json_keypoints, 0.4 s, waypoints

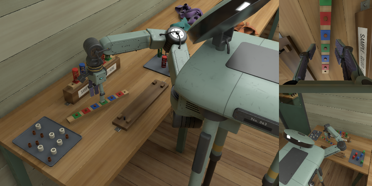R 651 13 73, 0 0 -100, 95 -30 0, 54. Base. Camera -26 730 882, 41 -65 -63, -84 -54 1
{"arm": {"points": [651.1, 12.2, 192.6, 615.7, 23.9, 72.7, 686.4, 1.5, 72.5]}, "base": [0.0, 0.0, 0.000]}

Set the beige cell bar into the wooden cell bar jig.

{"arm": {"points": [651.3, 12.2, 147.3, 615.7, 23.4, 27.3, 686.4, 1.0, 27.2]}}
